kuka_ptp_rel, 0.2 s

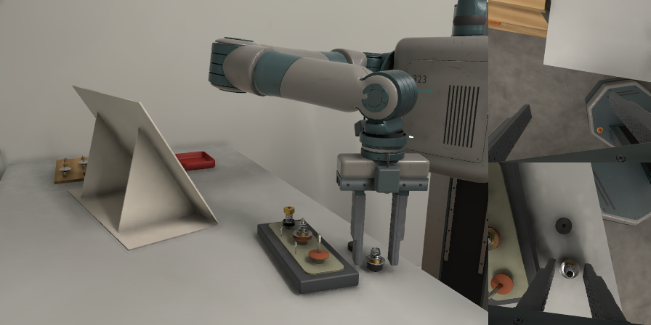R joints 97 4 -95 104 -85 84 -130, 479 99 25, 0 0 -100, -75 66 0, 46. L joints -16 129 24 122 124 -74 41, 446 372 197, 0 0 -100, 0 -100 0, 128. Torso joints 557. Base. Camera 1051 489 361, -60 -76 -26, -79 62 -1

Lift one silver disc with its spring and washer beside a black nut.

R: GRIP(45.7)
